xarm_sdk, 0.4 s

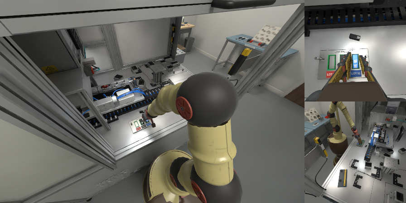R 485 -2 52, 45 0 -89, 0 -100 0, 27. Base. Camera 44 157 795, 59 -29 -75, -44 -90 0
arm.set_servo_cartesian([484.5, -2.3, 51.9, -179.9, -26.5, 0.2])
arm.set_gripper_position(173)
base.move(0.0, 0.0, 0.0)

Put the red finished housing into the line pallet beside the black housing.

arm.set_servo_cartesian([486.8, -2.4, 98.3, -180.1, -26.9, 2.7])
arm.set_gripper_position(231)
base.move(-0.1, 0.0, 0.0)
